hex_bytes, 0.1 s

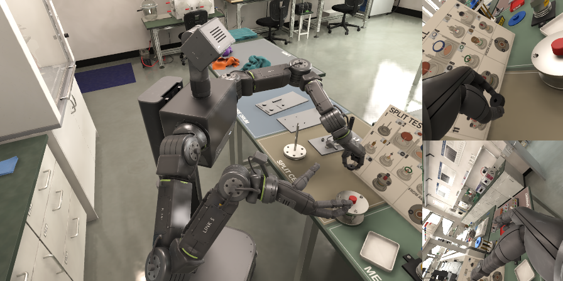R 216 443 405, 92 -4 40, 40 27 -88, 81, tips 13 -10 103, 18 89 104, 3 90 105, -11 90 102, -24 88 86. L 467 739 765, 0 100 1, -91 0 42, 12, tips 13 -23 104, 13 -56 105, 5 -38 52, -9 -35 47, -18 -35 43. Base. Camera 852, -5 60 80, 100 8 0

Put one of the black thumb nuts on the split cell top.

8008008008008008000008008008008008008008008008008008008008008008009137868007F8800819FFF800800800800800800800800800800800800800800800800800800
